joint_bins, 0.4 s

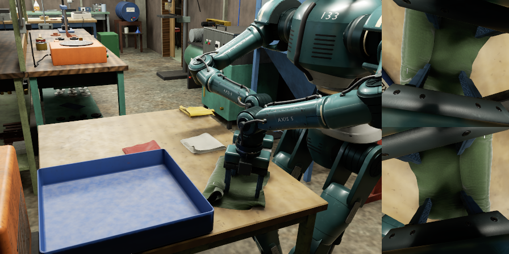R joints 62 10 -98 103 54 -84 46, 329 36 16, 10 2 -99, 76 -64 6, 70. L joints 75 34 -107 104 73 -64 -58, 396 105 16, -1 -10 -100, -75 66 -6, 70. Torso joints 434. Base. Camera 891 757 518, -43 -83 -37, -89 45 2

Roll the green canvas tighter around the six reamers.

128 124 127 128 126 125 132 166 128 133 127 134 124 129 129 165 128 128 128 128
